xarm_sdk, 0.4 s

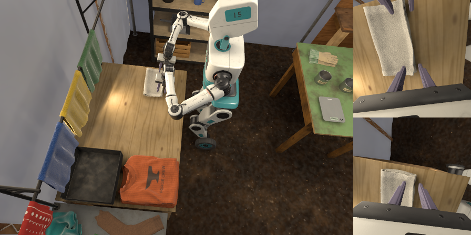R 438 -74 844, 17 0 -99, -99 -2 -17, 44. L 428 108 844, 17 1 -99, -98 -3 -17, 43. Base. Camera 310 1064 2304, -1 -46 -89, -99 -9 6
right.set_servo_cartesian([437.5, -73.9, 844.1, -170.3, 0.0, -88.7])
right.set_gripper_position(291)
left.set_servo_cartesian([428.1, 107.7, 844.1, -170.1, 0.4, -88.2])
left.set_gripper_position(287)
base.move(0.0, 0.0, 0.0)

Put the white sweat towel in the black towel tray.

right.set_servo_cartesian([440.7, -74.3, 822.6, -169.7, -0.3, -88.7])
left.set_servo_cartesian([430.7, 107.7, 822.8, -169.6, 0.2, -88.6])
base.move(-0.1, 0.0, 0.0)
